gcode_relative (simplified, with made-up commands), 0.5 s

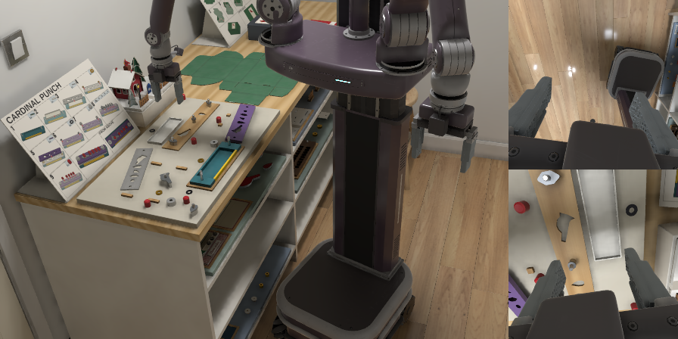R 181 -572 137, 0 1 -100, 29 -96 -1, 72. L 364 423 340, 0 0 -100, 0 -100 0, 94. Base. Camera 1393 782 1048, -63 -53 -56, -60 80 -7

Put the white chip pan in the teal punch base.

T1 G91 G1 X-9.1 Y-20.9 Z-33.1 A0.0 B-0.2 C0.3 S72.0
T2 G91 G1 X-0.1 Y-0.6 Z0.2
